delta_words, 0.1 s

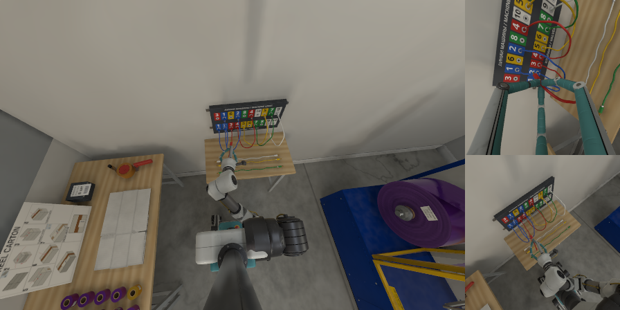R -16 843 461, 3 50 87, -23 85 -48, 5, tips 0 -12 200, 7 0 196, -7 1 196. Base. Camera 1137, 0 89 45, 100 0 0

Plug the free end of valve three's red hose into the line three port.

R left 52 up 43 away 28 tipaway 2 ccw 11 tipright 7 open 3t500503499i484495493m517494492 B500500500
